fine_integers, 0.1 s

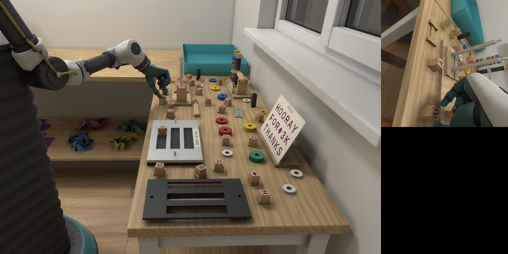R 538 -338 46, 0 -42 -91, 100 0 0, 15, tips 15 26 124, 15 68 125, 7 43 74, -10 40 66, -21 39 60. Base. Camera -396 -936 473, 79 39 -46, 46 -89 2
53842,-33794,4580,19761,19845,-4396,1494,1462,2550,12410,1537,6783,12550,655,4305,7426,-983,4024,6585,-2149,3918,5951,0,0,0

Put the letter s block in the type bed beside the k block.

53856,-33806,3277,19757,19846,-4378,1495,1475,2538,12412,1531,6760,12545,650,4307,7398,-986,4015,6583,-2130,3921,5959,0,-2,-1
